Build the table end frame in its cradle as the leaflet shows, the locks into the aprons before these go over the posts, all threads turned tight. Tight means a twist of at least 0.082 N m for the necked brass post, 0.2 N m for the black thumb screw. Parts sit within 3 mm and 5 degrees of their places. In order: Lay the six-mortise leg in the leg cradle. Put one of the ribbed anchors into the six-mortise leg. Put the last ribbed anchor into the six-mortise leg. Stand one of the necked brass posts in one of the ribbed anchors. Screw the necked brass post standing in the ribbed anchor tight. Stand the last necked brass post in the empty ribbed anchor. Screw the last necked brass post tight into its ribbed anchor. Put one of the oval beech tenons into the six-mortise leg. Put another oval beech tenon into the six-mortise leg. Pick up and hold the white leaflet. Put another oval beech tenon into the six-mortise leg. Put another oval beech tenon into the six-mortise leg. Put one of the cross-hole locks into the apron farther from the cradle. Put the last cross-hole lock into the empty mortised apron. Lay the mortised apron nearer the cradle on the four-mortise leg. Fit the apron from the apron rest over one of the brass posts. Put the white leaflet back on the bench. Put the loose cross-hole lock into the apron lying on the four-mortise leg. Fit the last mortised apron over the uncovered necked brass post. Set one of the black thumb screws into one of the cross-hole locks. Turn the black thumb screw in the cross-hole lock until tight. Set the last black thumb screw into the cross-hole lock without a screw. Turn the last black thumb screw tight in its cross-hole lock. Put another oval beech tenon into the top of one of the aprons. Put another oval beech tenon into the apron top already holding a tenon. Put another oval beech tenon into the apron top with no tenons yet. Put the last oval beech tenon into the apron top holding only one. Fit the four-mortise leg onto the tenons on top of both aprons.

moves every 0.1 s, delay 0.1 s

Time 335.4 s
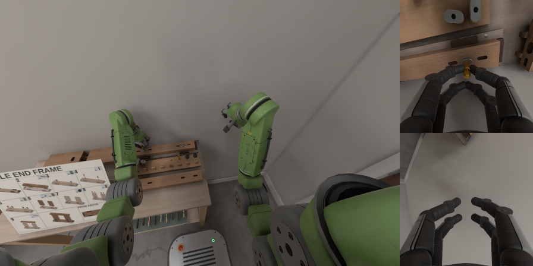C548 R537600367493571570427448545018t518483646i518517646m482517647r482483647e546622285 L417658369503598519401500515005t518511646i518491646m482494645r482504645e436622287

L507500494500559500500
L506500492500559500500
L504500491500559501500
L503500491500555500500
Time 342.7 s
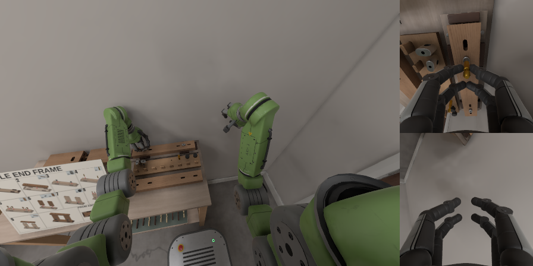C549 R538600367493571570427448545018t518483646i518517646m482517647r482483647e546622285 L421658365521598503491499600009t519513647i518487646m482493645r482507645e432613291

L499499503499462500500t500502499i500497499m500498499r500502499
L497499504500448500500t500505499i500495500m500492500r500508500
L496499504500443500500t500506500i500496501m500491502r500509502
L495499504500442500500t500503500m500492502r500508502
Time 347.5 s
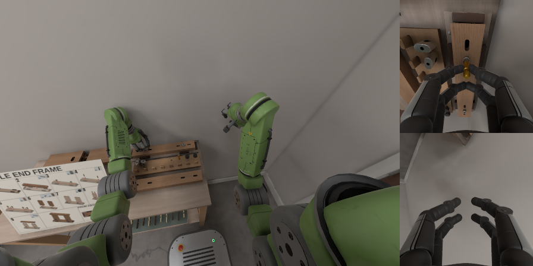C549 R537600367493571570427448545018t518483646i518517646m482517647r482483647e546622285 L421659365521598503489499599005t519510646i518489646m482495643r482505643e432614291

L501500498500502500500i500528484
hold
hold
L500499498500498500500t499485493i500522489m500517491r500483491
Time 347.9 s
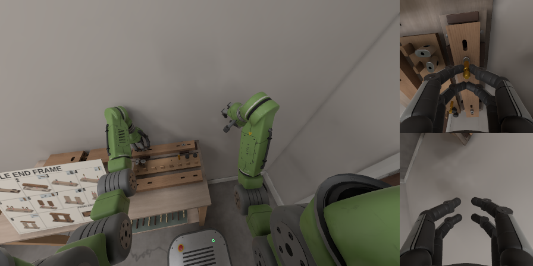C549 R537600367493571570427448545018t518483646i518517646m482517647r482483647e546622285 L421659365520598502494499600005t519510646i518490646m482495643r482505643e432613292

L500498498500497500500t500495498i500508497m500506497r500494497
L500498499500494500500t500501500i500499500m500499500r500501500
L500498500500489500500m500499500r500501500
L499499502500472500500t500501500i500498500m500499500r500501500
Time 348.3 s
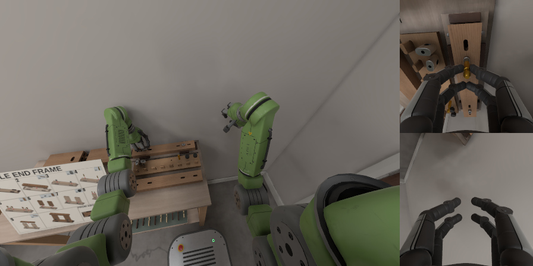C549 R537600367493571570427448545018t518483646i518517646m482517647r482483647e546622285 L421658365520598503488499599008t519513646i518488646m482493644r482507644e432614291

L498499504500454499500t500501500i500498500m500498500r500502500
L497499504500444499500t500504499i500495499m500494500r500506500
L496499504500442499500t500505499i500495500m500492501r500508501
L495500503500443500500t500504500m500492502r500508502
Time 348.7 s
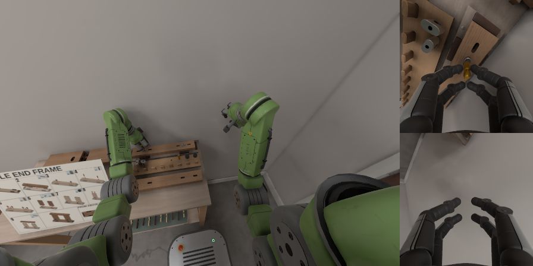C549 R537600367493571570427448545018t518483646i518517646m482517647r482483647e546622285 L419658367515598515431500573014t519515646i518485646m482490644r482510644e433619289

L495499502500443500500m500494502r500506502
L494499501500442500500i500499501
L494499500500442500500m500498501r500502501
L494499498500442500500
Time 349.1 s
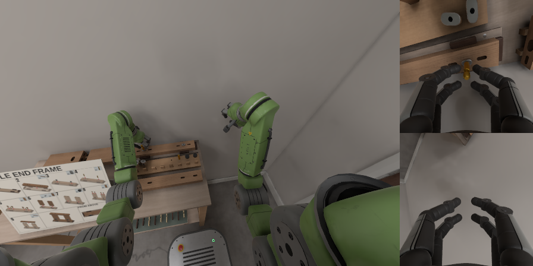C548 R537600367493571570427448545018t518483646i518517646m482517647r482483647e546622285 L416658369500598521400500499021t519518646i518482646m482483646r482517646e436624286

L494499497500443500500
L494499495501443500500m500499500r500501500
L495500494500442500500
L497499493500442499500
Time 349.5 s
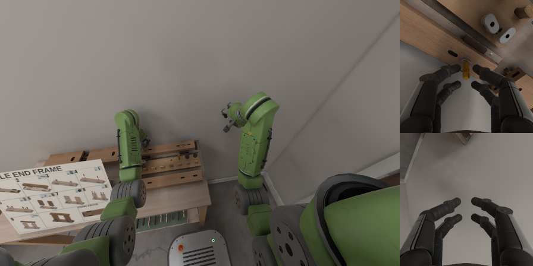C549 R537600367493571570427448545018t518483646i518517646m482517647r482483647e546622285 L413658367485598515432501427021t519519646i518482647m482482646r482518646e439624287

L498499493500442499500
L499499493500443500500
L500499493500447500500
L501499494500466500500
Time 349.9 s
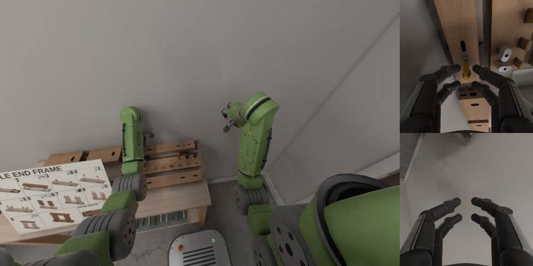C549 R537600367493571570427448545018t518483646i518517646m482517647r482483647e546622285 L412658364479598499508501400021t519519646i518482647m482481646r482519646e440621292

L500499496500486500500
L500499498
hold
Lt500498500i500503500m500502500r500498500
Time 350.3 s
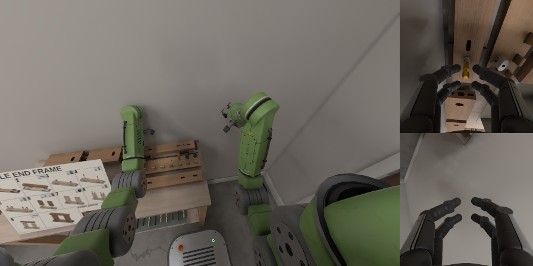C549 R537600367493571570427448545018t518483646i518517646m482517647r482483647e546622285 L412658363480598495529501404021t519519646i518482647m482481646r482519646e440619294

Lt500496500i500505500m500505500r500496500
Li500505500r500496500
Lt500496500i500506500m500505500r500495500
Lt500496500i500505500m500505500r500495500
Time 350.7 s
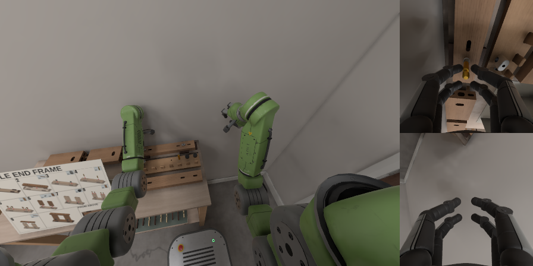C549 R537600367493571570427448545018t518483646i518517646m482517647r482483647e546622285 L412658363480598495528501404013t519515646i518486647m482485646r482515646e440619294

L500498499t500496500i500501499r500495500
Lt499500500i500503499m500501500r500499500
Lt500491496i500518492m500514493r500486493
Lt500481490i500531483m500526484r500474485
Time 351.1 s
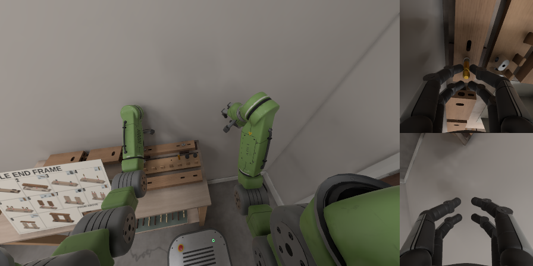C549 R537600367493571570427448545018t518483646i518517646m482517647r482483647e546622285 L412658363480598495528501404010t518513646i518487647m482489646r482511646e440619294

Lt500477487i500535478m500530481r500470481
L500499499500504500500t500479488i500533479m500525484r500475484
L500499501500523500500t500478488i500534479m500526484r500474484
L500500504500545500500t500477488m500527484
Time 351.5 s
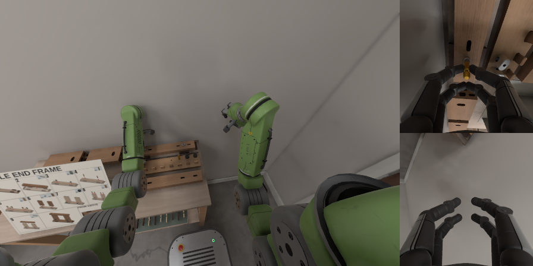C549 R537600367493571570427448545018t518483646i518517646m482517647r482483647e546622285 L412658364480598496523500403005t519511645i518490646m482495643r482505643e440619294

L501500505500557500500t500477487i500535478m500528483r500473483
L502500505500559500500
L504500505501559500500
L505500504501559501500t499478488i500534479m500526483r500474483
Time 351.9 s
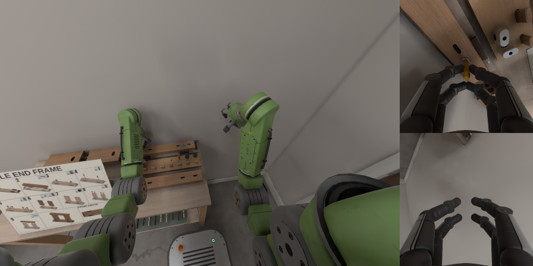C548 R537600367493571570427448545018t518483646i518517646m482517647r482483647e546622285 L413659367483598511447500415005t519510645i518490646m482496643r482505643e440623289

L506500503500559501500
L507500502500559500500i500533480m500525484r500474484
L507500500500559500500
L507500499500559500500
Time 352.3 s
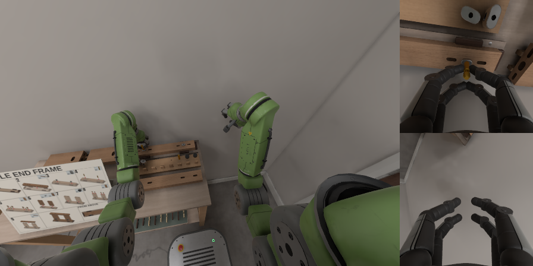C548 R537600367493571570427448545018t518483646i518517646m482517647r482483647e546622285 L416659369497598521401500483005t518511645i518490646m482495643r482505643e438624286

L507500497500559501500
L507500496500559501500t500479489i500532481r500475485
L507500494500559500500
L506500493500559500500
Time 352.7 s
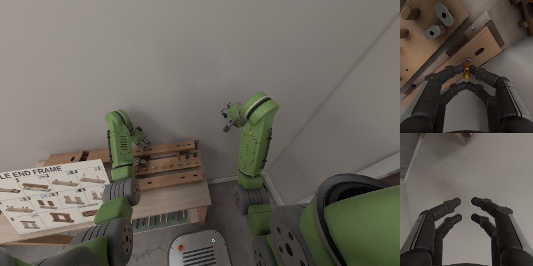C548 R537600367493571570427448545018t518483646i518517646m482517647r482483647e546622285 L419659368512598517421499562005t518511645i518490646m482496643r482505643e435621287

L504500492500559500500
L503500492500555500500
L502500494500536500500i499531482m500524485r500476485
hold
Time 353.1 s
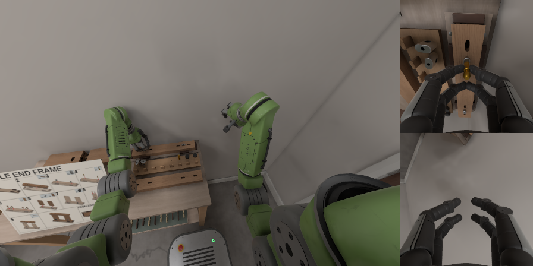C549 R537600367493571570427448545018t518483646i518517646m482517647r482483647e546622285 L420659365521598503489500599005t518511645i518490646m482496643r482505643e432614291

hold
hold
L501499499500498500500t500489495i500517493m500513494r500487494
L501498499500497500500t500499500i500501500m500501500r500499500
L501498499501494500500t500501500i500499500m500499500r500501500
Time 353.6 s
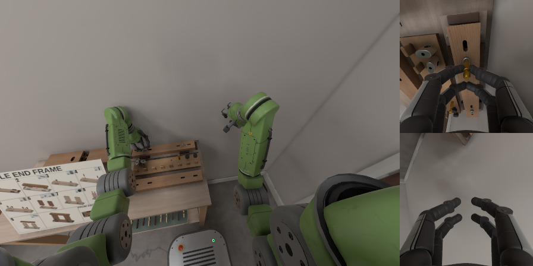C549 R537600367493571570427448545018t518483646i518517646m482517647r482483647e546622285 L420659365521598502494500600005t518511646i518490646m482495644r482506644e432613292

L501498500501489500500t500501500i500499500m500499500r500501500
L500499502500472500500t500501499i500499499m500499499r500501499
L499499504500454500500t500502499i500498499m500498499r500502499
L497499505500444500500t500505500i500494500m500492501r500507501
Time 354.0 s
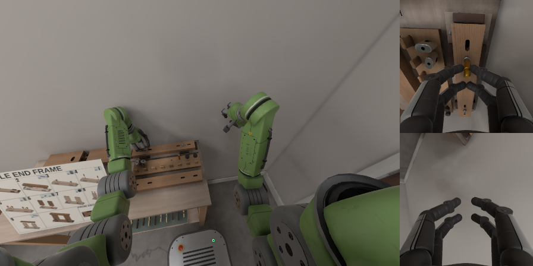C549 R537600367493571570427448545018t518483646i518517646m482517647r482483647e546622285 L420658366520598506474499597010t518514646i518488647m482493644r482508644e433615291

L496499504500442499500m500491502r500508502
L494498504500443499500m500491503r500508503
L494499503500443500500
L494500501500442500500m500497501r500503501
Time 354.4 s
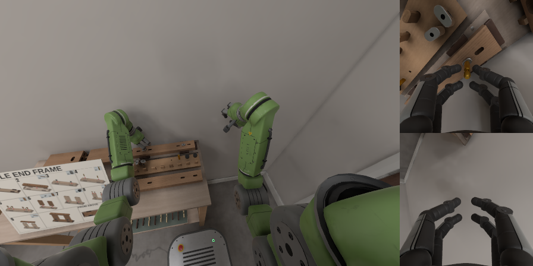C548 R537600367493571570427448545018t518483646i518517646m482517647r482483647e546622285 L418658368510598519413500549020t518518646i518482647m482485646r482515646e435621287

L494500499501442500500
L494499498501442500500m500499500
L494498497500442500500r500501500
L494498496500442499500
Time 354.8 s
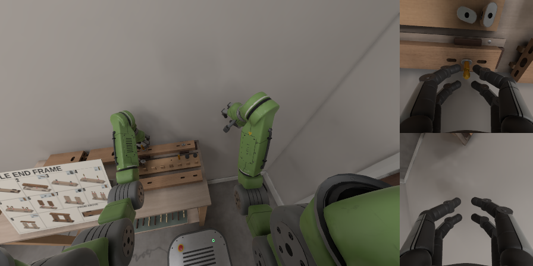C548 R537600367493571570427448545018t518483646i518517646m482517647r482483647e546622285 L415658368493598521405500469021t518519646i518482647m482482647r482518647e438624286

L495499495500443499500
L496500493500443500500
L498499493500442500500
L500499492500443500500
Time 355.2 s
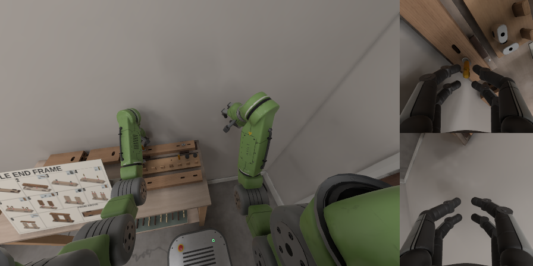C549 R537600367493571570427448545018t518483646i518517646m482517647r482483647e546622285 L412658366481598509458501409021t518519646i518482647m482482647r482519647e440622289

L500499493500447500500
L500500495500465500500
L500499497
hold
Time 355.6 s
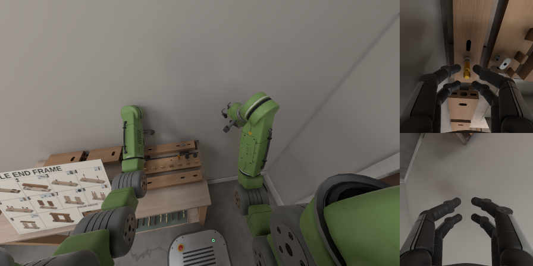C549 R537600367493571570427448545018t518483646i518517646m482517647r482483647e546622285 L412658364480598495527501404021t518519646i518482647m482482647r482519647e440619294

hold
Lt500498500i500503500m500503500r500497500
Lt500496500i500505500m500505500r500495500
Li500505500m500505500r500495500
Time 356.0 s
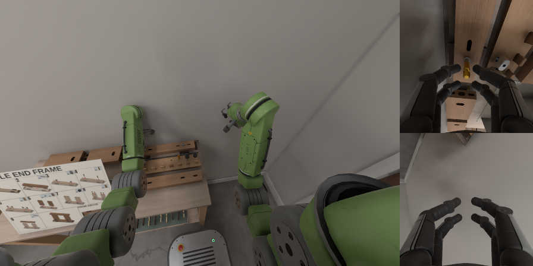C548 R537600367493571570427448545018t518483646i518517646m482517647r482483647e546622285 L412658364480598495528501404020t518518646i518482647m482482647r482518647e440619294

Lt500496500i500505500m500505500r500495500
Lt500496500i500505500m500505500r500495500
Lt500496501r500496500
Li500501500m500501500r500499500
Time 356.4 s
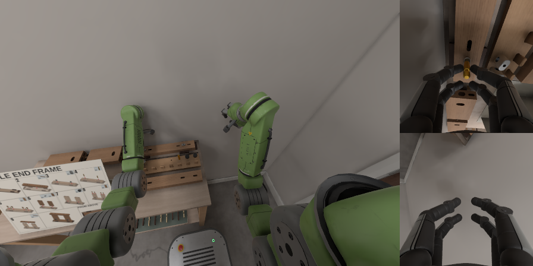C549 R537600367493571570427448545018t518483646i518517646m482517647r482483647e546622285 L412658364480598495528501404010t518514646i518487647m482488647r482512647e440619294

Lt500491495i500516492m500515493r500485493
L500499499500504500500t500482489i500529483m500527484r500474484
L500500501500523500500m500524486r500476486
L500500504500544500500t500484492i500527486m500520489r500479489
